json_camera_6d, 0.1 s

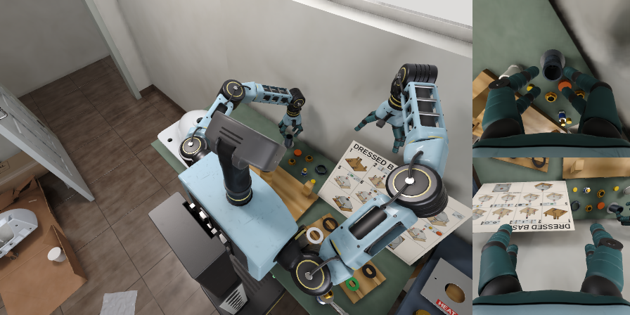R 471 -74 777, 7 58 81, -66 -58 48, 112, tips 19 -66 131, 19 66 131, -19 66 131, -19 -66 131. L 271 -126 1199, 6 59 81, 100 -9 -1, 35, tips 19 25 130, 19 -26 131, -19 -25 131, -19 26 131. Base. Camera 1013, -7 -58 -81
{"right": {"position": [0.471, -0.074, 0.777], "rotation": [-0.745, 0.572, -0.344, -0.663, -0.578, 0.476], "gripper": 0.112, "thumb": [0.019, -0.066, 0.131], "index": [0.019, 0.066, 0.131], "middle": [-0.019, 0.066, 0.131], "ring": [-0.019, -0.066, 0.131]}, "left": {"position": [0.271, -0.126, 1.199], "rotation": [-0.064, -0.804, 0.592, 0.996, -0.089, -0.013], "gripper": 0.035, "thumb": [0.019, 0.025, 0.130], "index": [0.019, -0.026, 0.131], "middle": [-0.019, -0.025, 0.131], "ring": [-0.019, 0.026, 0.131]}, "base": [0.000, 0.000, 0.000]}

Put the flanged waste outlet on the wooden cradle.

{"right": {"position": [0.471, -0.074, 0.777], "rotation": [-0.745, 0.572, -0.344, -0.663, -0.578, 0.475], "gripper": 0.112, "thumb": [0.019, -0.066, 0.131], "index": [0.019, 0.066, 0.131], "middle": [-0.019, 0.066, 0.131], "ring": [-0.019, -0.066, 0.131]}, "left": {"position": [0.275, -0.123, 1.208], "rotation": [-0.099, -0.805, 0.585, 0.993, -0.121, 0.002], "gripper": 0.040, "thumb": [0.019, 0.028, 0.130], "index": [0.019, -0.028, 0.131], "middle": [-0.019, -0.028, 0.131], "ring": [-0.019, 0.029, 0.131]}, "base": [0.000, 0.000, 0.000]}
